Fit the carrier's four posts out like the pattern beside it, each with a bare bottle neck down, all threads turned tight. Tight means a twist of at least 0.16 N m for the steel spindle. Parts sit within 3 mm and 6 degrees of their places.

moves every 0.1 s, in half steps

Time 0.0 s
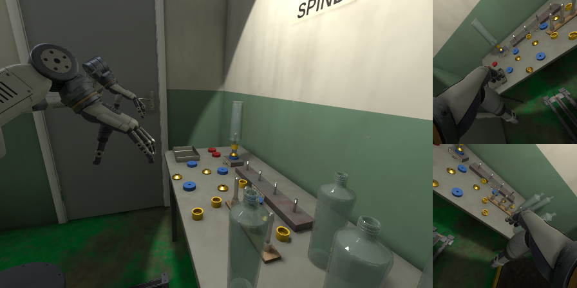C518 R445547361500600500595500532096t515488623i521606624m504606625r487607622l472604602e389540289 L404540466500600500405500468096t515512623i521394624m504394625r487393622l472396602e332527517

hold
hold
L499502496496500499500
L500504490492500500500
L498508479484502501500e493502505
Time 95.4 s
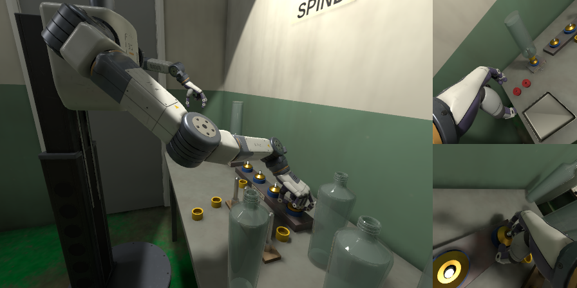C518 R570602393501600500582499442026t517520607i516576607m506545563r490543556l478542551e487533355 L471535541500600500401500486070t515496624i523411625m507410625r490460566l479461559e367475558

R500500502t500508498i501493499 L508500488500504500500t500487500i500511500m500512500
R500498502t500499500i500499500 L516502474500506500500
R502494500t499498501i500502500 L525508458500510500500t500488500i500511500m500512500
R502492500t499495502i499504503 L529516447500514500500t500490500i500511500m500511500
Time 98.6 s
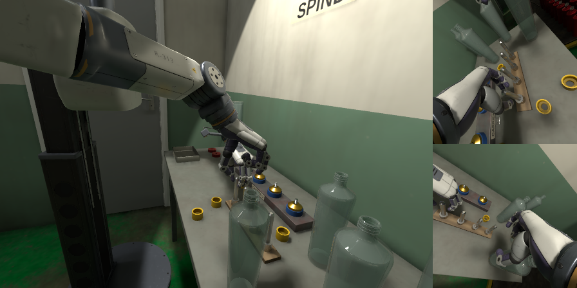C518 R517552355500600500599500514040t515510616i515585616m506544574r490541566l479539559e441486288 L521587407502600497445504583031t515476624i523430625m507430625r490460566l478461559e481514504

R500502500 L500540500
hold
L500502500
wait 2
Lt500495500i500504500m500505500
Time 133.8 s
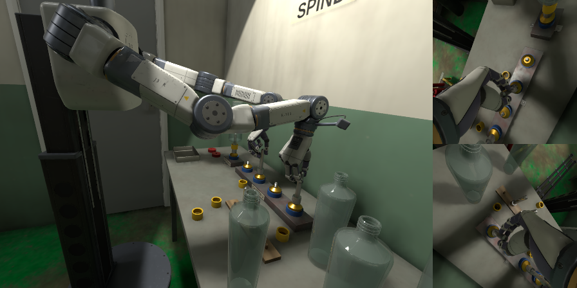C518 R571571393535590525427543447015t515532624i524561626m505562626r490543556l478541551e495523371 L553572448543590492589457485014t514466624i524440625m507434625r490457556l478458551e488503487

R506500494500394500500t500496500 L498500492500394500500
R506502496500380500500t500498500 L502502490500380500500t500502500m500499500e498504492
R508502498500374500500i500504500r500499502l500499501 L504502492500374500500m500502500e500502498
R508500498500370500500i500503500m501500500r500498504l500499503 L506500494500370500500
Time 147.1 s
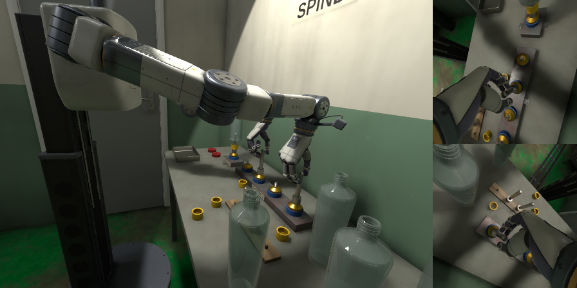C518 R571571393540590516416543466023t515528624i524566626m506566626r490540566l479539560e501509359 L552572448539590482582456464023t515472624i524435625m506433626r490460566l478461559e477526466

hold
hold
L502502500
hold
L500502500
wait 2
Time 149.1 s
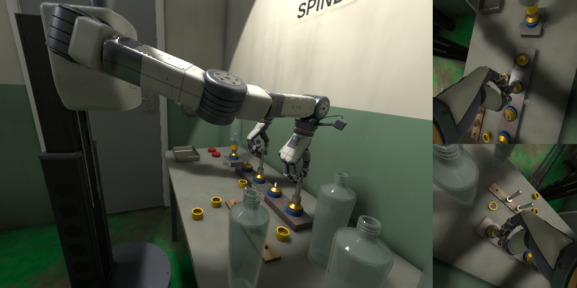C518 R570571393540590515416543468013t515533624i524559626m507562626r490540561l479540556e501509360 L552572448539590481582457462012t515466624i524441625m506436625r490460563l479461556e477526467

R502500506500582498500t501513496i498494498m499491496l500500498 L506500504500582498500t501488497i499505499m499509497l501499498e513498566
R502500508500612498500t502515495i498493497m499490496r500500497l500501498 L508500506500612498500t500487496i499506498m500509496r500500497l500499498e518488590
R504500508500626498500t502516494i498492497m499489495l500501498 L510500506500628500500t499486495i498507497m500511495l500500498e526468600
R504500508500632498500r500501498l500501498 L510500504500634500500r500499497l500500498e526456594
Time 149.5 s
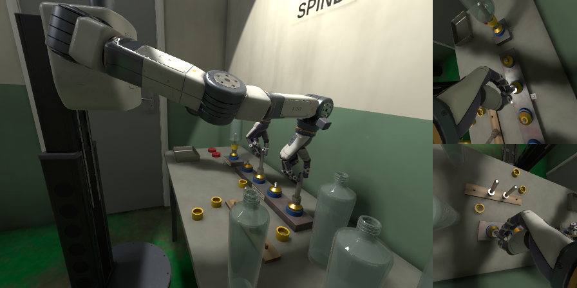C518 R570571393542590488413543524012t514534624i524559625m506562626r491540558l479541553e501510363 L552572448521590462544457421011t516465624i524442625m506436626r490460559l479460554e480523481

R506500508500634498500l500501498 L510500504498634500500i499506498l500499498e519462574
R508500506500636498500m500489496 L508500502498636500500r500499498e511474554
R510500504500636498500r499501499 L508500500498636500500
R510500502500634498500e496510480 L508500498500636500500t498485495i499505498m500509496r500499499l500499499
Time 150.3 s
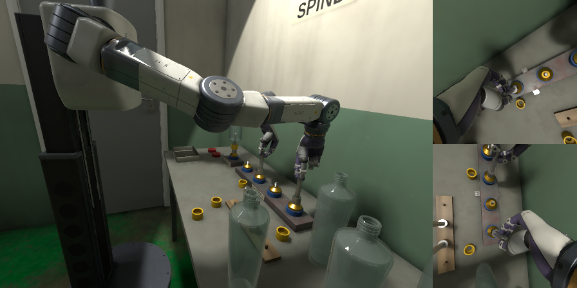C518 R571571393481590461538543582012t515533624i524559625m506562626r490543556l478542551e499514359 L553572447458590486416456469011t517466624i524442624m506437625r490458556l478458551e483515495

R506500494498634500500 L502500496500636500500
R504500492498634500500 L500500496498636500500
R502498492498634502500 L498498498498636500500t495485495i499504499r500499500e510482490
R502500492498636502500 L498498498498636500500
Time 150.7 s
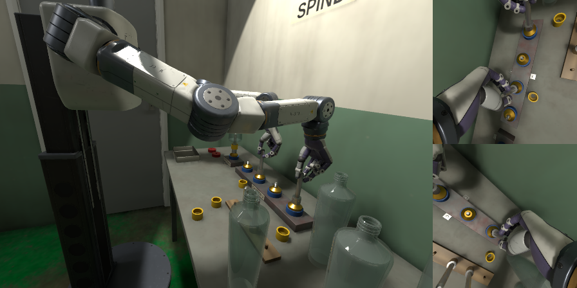C518 R571571393459590489587543525012t515534624i524559625m506562626r490543556l478542551e497518355 L552572447462590522422456545011t517466624i524442624m506437625r490458556l478458551e484513493

R500500492498636502500e494510496 L496498500500636500500
R498500490498636502500t504516495i499494498 L496500500500634500500
R496498492500622502500 L498500502500624500500
R496498494500600502500t508515495m499488495 L498500502500600500500
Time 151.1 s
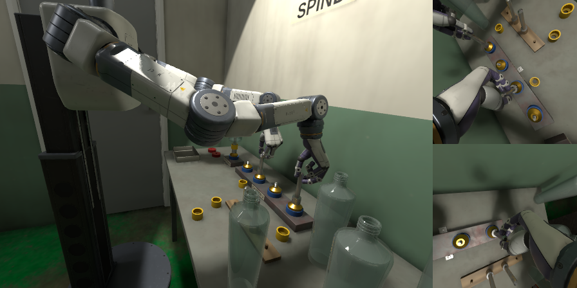C518 R571571392465590524576543451010t510535623i524558625m506561626r490543556l478542551e495521355 L552572447492590543482456588011t516465624i524442625m506437625r490457556l478458551e486510490

R498500498500566502500 L500498502500566500500
R500500502t510514496i498493498m499491496 L504498502500534500500t494486495i499505498m500511496
R502500504500512502500i498491497m500496498
Rt511514496i497491497m500498499 L506500500
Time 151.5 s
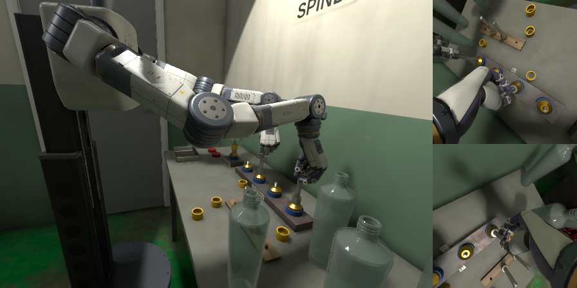C518 R571571392473591533558542431007t510536623i525559625m505555623r490543556l478542551e495522356 L552572448505590543509457590011t516465624i524442625m506436625r490457556l478458551e486510489

hold
R504500504502498502500t510511496i497492497 L506500500502498500500t495489496i499504499m500509496
R504500504502496502500t504504499i499497499m500499500 L506500500502480500500t498496499i499501500m500503499
R504500504502492502500t500499500i501501500m500501500 L508500500502458500500t500501500i500499500m500499500
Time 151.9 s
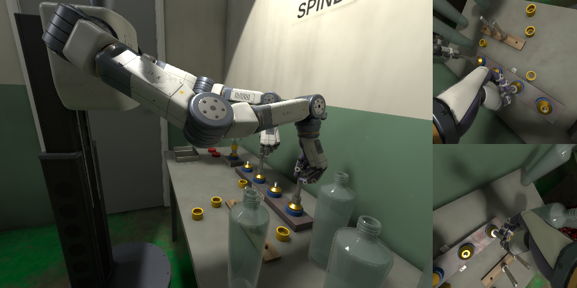C518 R571571392473590533558543431007t510535623i524560625m505556623r490543556l478542551e495522356 L552572448504590543506457590011t516465624i524441625m506436625r490457556l478458551e486510489

R504500504500490502500t500497500i501503500m500503500 L510500502502430500500t500503500i500497500m500497500
R504500504500486502500t500495500i500505500m500506500 L512500502500412500500t500505500i500495500m500495500e498500516
R502502506494486496500t503485500i500515499m500518501r500499502l501498502 L510502504494398498500t500514500i501486500m500489500r500500503l500500502
R502506506490484488500t505484501i499513500m501521502r500498506l501498506 L506506506486394492500i500485500m500492500r500500504l501502505
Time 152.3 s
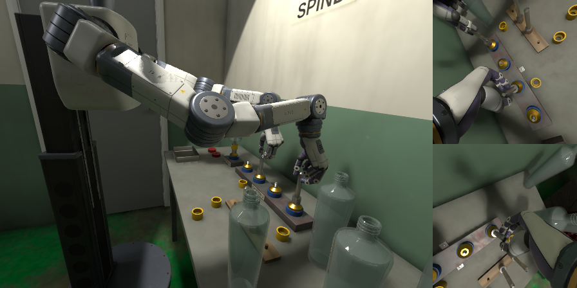C518 R571571392471591530563542435020t509529623i525566625m505562624r490543556l478541551e495521356 L553572448482590539461457582023t516471624i525435625m506431625r490457557l478458551e485511492

R496514504488488476500t505490501i499509500m501513501r500498504l500499504 L502514508474392490500i499489500r500501503l500501503
R494520502491490466500m501504501r500497504l500499503 L500520510466390487500t499503500i499497500r500502506l501502505
R492528498497494458500i499500500m500499500r500498503l500500502 L498528512458388485500i499501500r500501504l500500503
R492536498503494454500r500499503 L496536512454386481500
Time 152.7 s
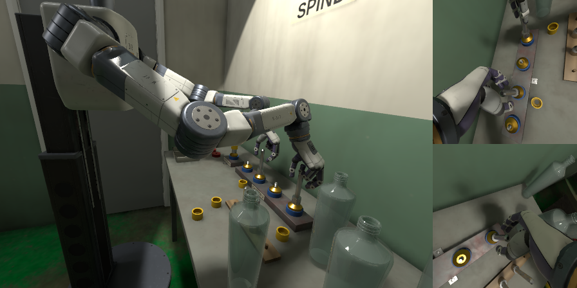C518 R571574393488597523574524437041t514519624i524575625m506575625r490539562l478539556e490527350 L553576448474596503412475541040t515480624i524425625m506426625r490459563l478460557e478521505

R490542496509492450500m500499500r500500502l500500502 L494542510454388473500r500500502l500500502e421582561
R490546498513490448500r500500502l500500502e431546437 L490544508457390469500
R492546496519490452500r500500502e431540441 L488546504459392467500
R494546494525488458500e435534451 L488546504463394467500r500501501
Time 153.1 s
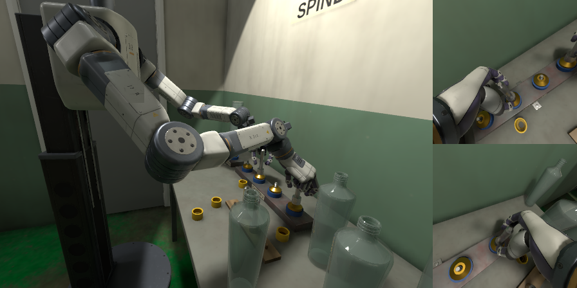C518 R571581392514595528581506442041t514519624i524575625m506575625r490539564l478539558e477536338 L552583449499595469401494485040t515480624i524425625m506426625r490459565l478460559e462537513

R496544494529488469500r500501501l501500501e443528461 L490544500467404471500l501501501
R496542494528488477500 L492542500470416475500r500501501
R498536496522492486500 L494536498480438486500
R500530496 L498532500490458494500
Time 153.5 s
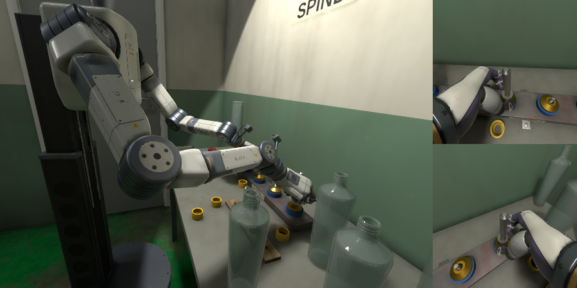C518 R570590392529583547586499449041t514519624i524575625m506574625r490540566l479539559e468541333 L552591448539583461429500430040t515480624i524425625m506426625r490460566l479461560e450551502

R500518500504498500500 L500518500498478500500
L500512500500490500500
R500502500
hold
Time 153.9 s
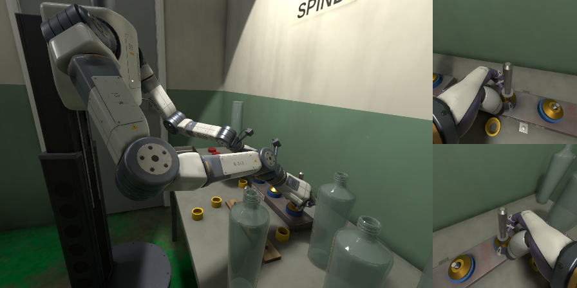C518 R570592392528582549587500450041t514519624i524575625m506574625r490540566l479539559e468541333 L552593449543583464436500423040t515480624i524425625m506426625r490460566l479461560e449552498

hold
hold
Rt501504500i500495500m500496500 Lt500495500i500504500m500505500
Rt501505500m500495500
Ri500495500 Li500504500m500505500
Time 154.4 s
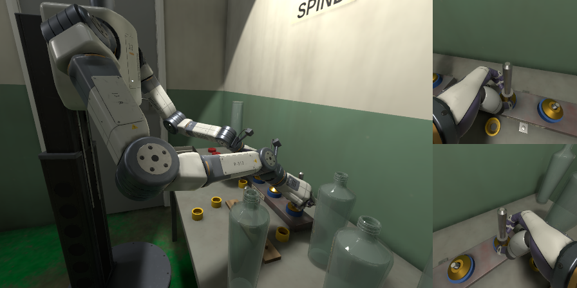C518 R570592392528583549587500450035t515522624i524571625m506571625r490540566l479539559e468541333 L552593448543583464436500423033t515477624i524428625m506429625r490460566l479461560e449552498

Rt500504500i500495500m500495500 Lt500496500i500504500m500505500
Rt500503500i500495500m500495500 Lt500496500i500504500m500505500
Rt500503500i500495500m500495500 Lt500496500i500504500m500505500
Rt500504500i500495500m500495500 Lt500501500i500504500m500505500
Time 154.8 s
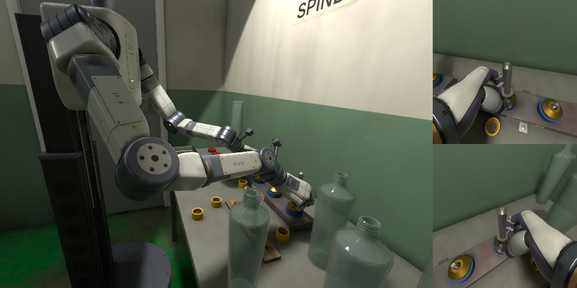C518 R570592392528583549587500450025t515526624i524566625m506566625r490540566l479539559e468541333 L552593448543583464436500423025t515474625i524433625m506435625r490460566l479461560e449552498

Rt500504500i500497500m500495500 Li500504500m500505500
Rt500501500i500500499m500501500 Li500504500m500501500
Rt501509498i499495498m500496498r500500499l500500499 Li500504500
Rt502519494i499490497m500491496r500500497l500500497 Li500504500
Rt503527490i498485496m499486494 Li500502500
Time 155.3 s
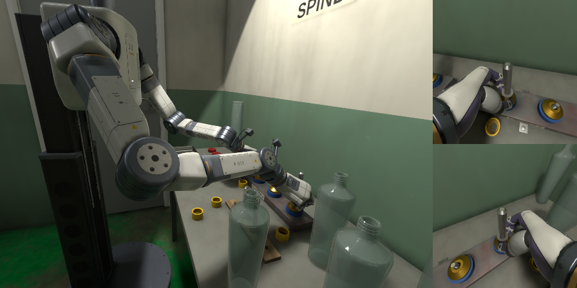C518 R570592392528583549587500450020t515529624i524564625m507564625r490540564l479539558e468541333 L552593449543583464436500423024t515476625i524438626m506437626r490460566l479461560e449552498

Rr500500497 Lt501491498i499503499m500505498r500500499l500500499
Rt502526490i498485495m499486494r500500497l501500498 Lt501485497i499505498m500508497r500500497l500500497
R500500502500502500500l501501498 L500500500500502500500t501484496i499506498l501500497
R498500504500522500500m500487495r500500497l501501498 L500500500500522500500t501483495i499508497m500509496r500500497
R496500508500546500500t503526490r500500497l500500498 L502500502500546500500t502481494i499509497m499510496r500500497l501499497
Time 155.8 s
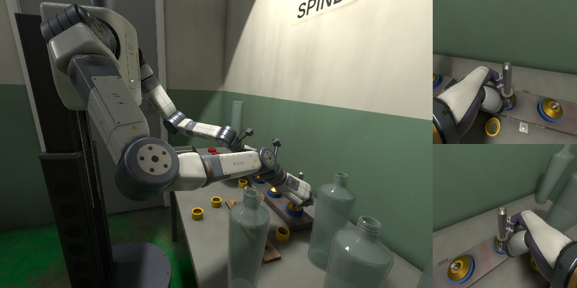C518 R570592392529583548586500449019t515529624i524563625m506563625r491540561l479540555e468542334 L552593448543583464435500424020t515473624i524438625m506437625r490460563l479461557e449552499

R494500510500562500500e493540572 L502500504500564502500t501481494
R496500512500568500500i497485495m499486494r500501497l500500498e503534582 L500500504498568502500i498509497m499510496r500500497
R498500512500570500500 L500500502498568502500t501478493i498511496m500512495r500500497l500500498
R498500512500570500500t509524491m499483492l500501498 L500502502498568500500t501475492i498512496m500513495l500500498
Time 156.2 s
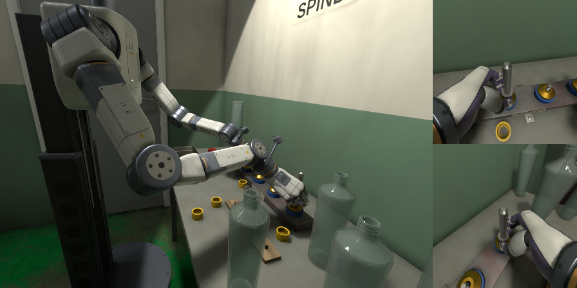C518 R570592393546583532557500418018t510531623i525564626m506565626r491541557l479540552e467549348 L552593448523583449409500459019t516472624i524438625m506437625r490460560l479460554e452545513

R500500510500566498500 L500502502498564500500t501474491i498514495m500514495r500499497l500500498e551426561
R502500510498558498500t512522492i497483494r499501499 L500502502498558502500l500499498
R502500508498554498500 L500502502500554502500e552432527
R504500508500552500500t514522493i496483494r499502499l500501499 L500502502500550502500m499514495r500499499e540450507
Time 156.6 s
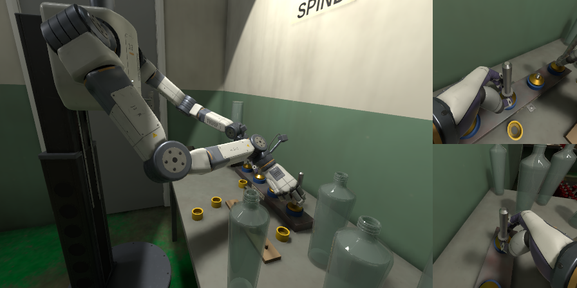C518 R570592393555583512522500402018t508532622i526564626m507566626r490541556l479541551e471550364 L552593448502583444400500496019t516472624i525438625m506437625r490459557l479460552e462532522

R506500506500550500500 L500502504500548502500
R506502506500542500500t517522493m498481491 L500502504498540502500r499499499l500499499
R502500506498528500500 L498500504498526502500
Rt509525491i498487495
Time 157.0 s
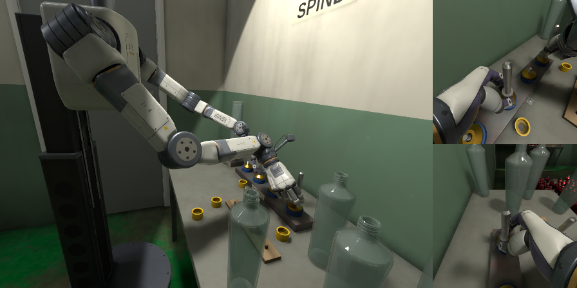C518 R571592393556583498496500400018t515530623i523561625m507566626r490543556l478542551e476546376 L553593448489583445402500521019t516472624i525438625m506438624r490458556l478459551e466528519

Lm500513495r500498499
Rt502522491
Rt498516494i498492497m499485494 Lt500478492i497512495m500511496r500499500
R490498506t498506498i499497499m500494498 L498500504t500491498i499505499m499505499r500501500
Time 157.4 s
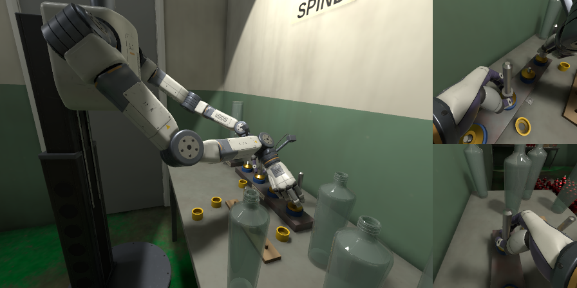C518 R572592393556583496495499400010t525536622i523558624m506564625r490543556l478542551e476546377 L553593448488583445402500522019t516472624i524438625m507438625r490457555l478458551e466528519

R486496502t498498501i500501500m500501500 L500498502t500501500i500499500m499500500
R486498502502496500500t498496501i501503500m501503500 L500498502500498502500t500503500i501497500m499497500
R488500500502492500500t498495501i500504500m500504500 L498500502500492500500t500504500i500495500m500495500
R492500498500480500500t494489500i500512500m500510500r500499504l500499503 L496502502500480500500t499509500i500488500m500489500r500501502l501502502e492500514
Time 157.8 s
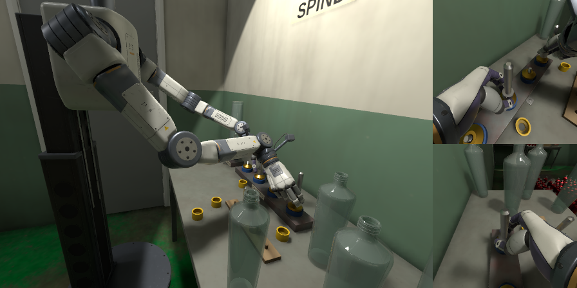C518 R571592393556583498497500400021t525530624i524564625m506568625r490543556l478542551e475547375 L553593449489583445402500520025t516476625i525435625m506435625r490458556l478458551e466528519

R496500496500466500500t491487500i500512500m500510500 L494502502502466502500i499490500r500501506l501502505e482510516
R498500494500456500500t490487500i499512500m500505500r500498507l501498506 L494502498500458502500t499504500r500501505l500501504
R500500492500452500500t495495500i500504500l500499503e475512424 L494500496500454500500l500501506
R500502494500446498500t498500500i500499500m500498500r500500504e476506416 L494500498500446500500t500498500r500501505
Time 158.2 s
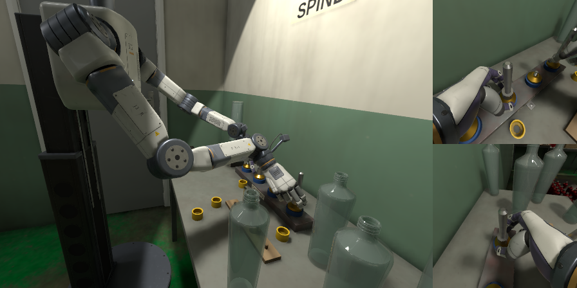C518 R570592393555583512521500402044t515517624i523577625m506576625r490541562l478540556e471550364 L552593448501583444400499497041t515482625i524425625m506426625r490459561l478460555e462532521

R502500494500440498500r500500502l500500502 L496500500500438500500l501501504e447570469
R502500494502436500500r500500502 L496498500500434498500r500500504
R504500492502428500500r500500502 L496500496500426498500i500501500e457568433
R506502492500408502500r500500502l501500502 L494500494500408500500
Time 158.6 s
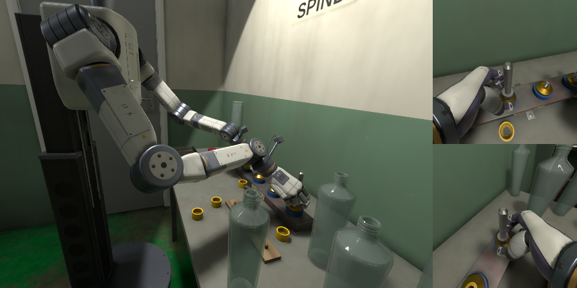C518 R570592393546583533558500419040t515519624i524574625m506575625r490541565l478540558e467549348 L552593449524583449410499457040t515481625i524425625m506426625r490460565l479461559e453545513

R508500490500408500500e506444390 L492500494500406500500
R506496492502438498500 L494498494502436498500
R502498494l500499501
hold
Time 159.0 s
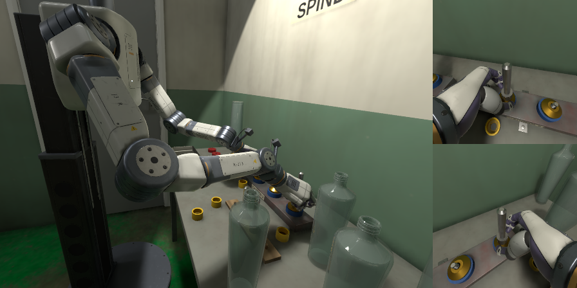C518 R570592392528582549587500450040t515519624i524574625m506575625r490541566l479539559e468541333 L552593448544583464436500423040t515481625i524426625m506426625r490460566l479461559e449552498

hold
hold
hold
L500500496
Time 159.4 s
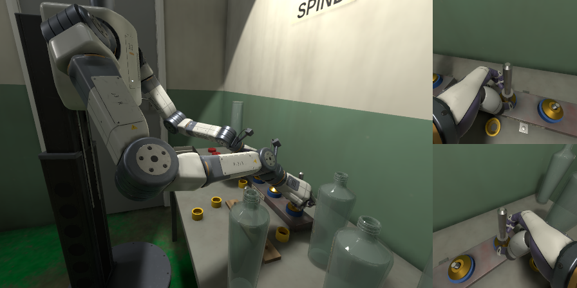C518 R570592392528582549587500450040t515519624i524574625m506575625r490541566l478539560e468541333 L552593448543583464436500423040t515481625i524426625m506426625r490460566l479461559e450552498

R500500498 L500502496
hold
hold
hold
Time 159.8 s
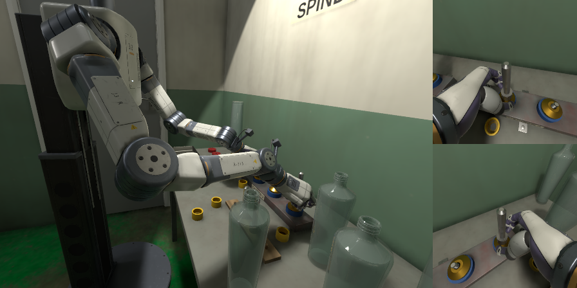C518 R570592392528582549587500450040t515519624i524574625m506575625r490541566l478539560e468541333 L552593448543583464436500423040t515481625i524426625m506426625r490460566l479461559e450552498

Rt500504500i500495500m500495500 Lt500494500i500505500m500504500
hold
Ri500495500m500495500 Li500505500m500504500
Rt500503500i500495500m500495500 Lt500495500i500505500m501504500
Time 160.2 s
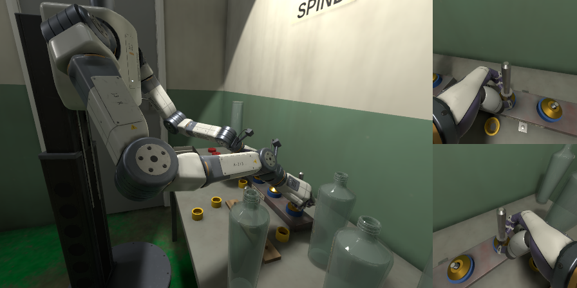C518 R570592392528582549587500450032t515522624i524569625m506570625r490541566l478539560e468541333 L552593448543583464436500423030t516475625i524431625m506429625r490460566l479461559e450552498

Rt500503500i500495500m500495500 Lt499495500i500505500m501504500
Rt500503500i500495500m500495500 Li500505500m500504500
Rt500503500i500495500m500495500 Lt499500500i500505500m500505500
Rt500504500i500499500m500495500 Li500501500m500505500
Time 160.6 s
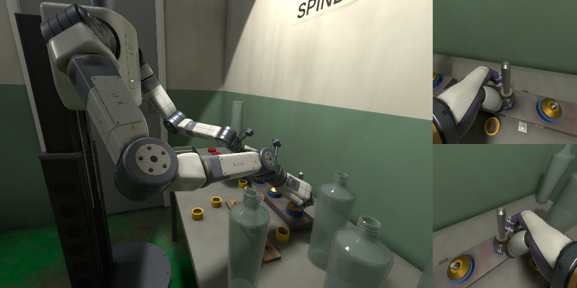C518 R570592392529582549587500450024t515525624i524565626m506564626r490541566l478539560e468541333 L552593448543583464436500423023t515473625i524436626m506434625r490460566l479461559e450552498

Rt500501500m500497500 Lt501493498i499503499m500502499
Rt501510498i499494498m500495498r500500499l501501499 Lt502481494i499507497m499505497r500500498l500499498
Rt502520494i498488496m500491495r500500497l501500497 Lt503471490i498512496m499510495r500500497l501500497
Rt503528490i498485495m499487493 Lt503470489i498514495m499512495
R498500502498506500500r500500497l501500497 L500500502498504500500t503472490r500500497l501499497
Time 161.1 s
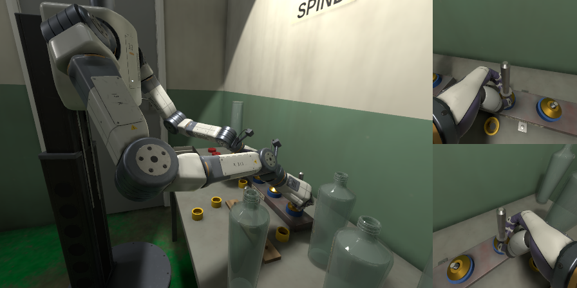C518 R571592392528582549587500450020t515528624i524563625m506562625r490541564l479539557e468541333 L552593448543583464436500423019t515470624i524437625m506434624r490460563l479461557e450552498

R496500504498526500500i498485495m499487494r500500497l501500497 L500500504498526502500r500500497l501500497
R494500506500550500500t502526491 L500500504500550502500e505478566
R494500510500564500500t502523492i498487496m500487495r500500497l500500498 L500500506500564500500i498512496r500500497l500500498
R494500510500568500500t504525491i497485495m500485494r500500497l500500498 L500500504498568500500
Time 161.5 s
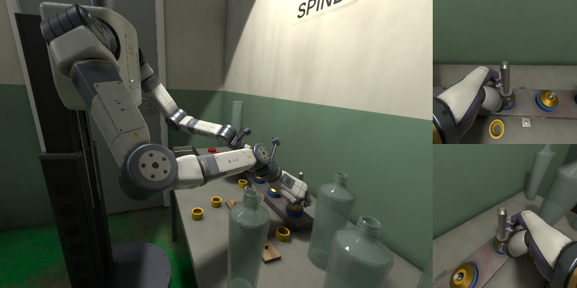C518 R570592392537583542575500434019t513529623i525563625m506564625r490540561l479539555e466547341 L552593448535583457422500437018t516470624i524438625m506435624r490460560l480461554e451549507

R496500510500570500500t507524492l500500498e512526592 L500500504498570500500e533444577
R498502510500568500500m499483492r500501497l500501498e520514594 L502500502498568502500t500473489r500499498l500499498
R502500512500562500500t509523492e526504590 L502500502498562502500
R502500512500556500500e526498586 L500502502498556502500
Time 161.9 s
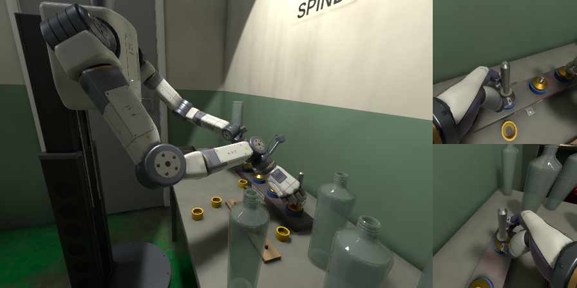C518 R570592393552583521537500407017t508531622i525563626m507564626r490541558l479540552e468550357 L552593448511583445402500480018t516469624i524437625m505435624r490459558l479460552e458538519

R504500510500552500500t513522493i497484494r500501499l500501499e529492583 L500502502498552500500r499499499l500499499
R504500510500550498500e531484579 L502502504500548502500e542446507
R508500508500548498500t516521493m499483492l500501499 L504502504500546502500
R508502508498540498500t518521494r499501499 L504500504498538502500t500474490r500499499
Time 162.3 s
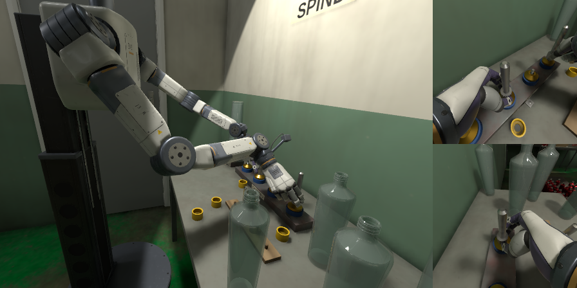C518 R570592393556583504506500400016t506533621i525563626m506564626r490542557l478541551e473548371 L552593448494583445401500511018t516469624i524437625m505434623r490458557l478459551e466527521

R508502506498526498500t520521493i496483493l500501500 L502500504498524500500
hold
hold
Rt521521493i496482493
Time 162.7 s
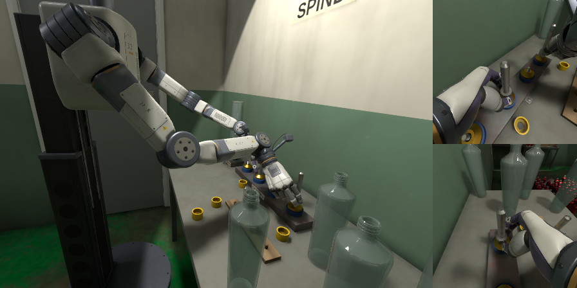C518 R569592393556583497495499400014t506533621i525563626m506562625r490543556l478542551e475547376 L552593448489583446402501522018t517468624i524437625m505434624r490458556l478459551e467528519

Lt498475490i498514495r500499500
Rt518518494i496484494m499487494 Lt498479492i498512496m500511497
R510500502t508507499i499493498m499494498 L504500502t499491498i499505499m500505499
R506498498t500499500i501501500m500501500 L506498502t500501500i500499500m500499500r500501500
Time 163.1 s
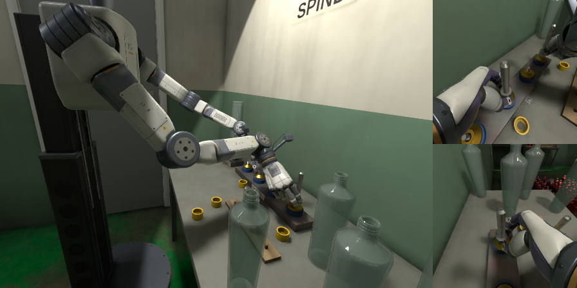C518 R569592393556583497495499400015t506533621i523564626m506562625r490543556l478542551e475547376 L552593448489583446402501521018t516469624i524437625m505434624r490457556l478459551e467528519

R506500498500498500500t500497500i501503500m500503500 L506500502500498502500t500503500i500497500m500497500r500501500
R506502498500492500500t501495500i501504500m501505500 L504500502500494502500t500504500i500495500m500495500
R504502496500480500500t505487502i500511500m500512500r500499502l501498502 L502502502500482502500t499510500i500489500m500490501r500502502l500500502e494500512
R502502494500468500500t509486503i499509500m500513500r500498506l500499502 L498502500500468500500t499511499i500491500m501494501r500502506l500501503e484508516
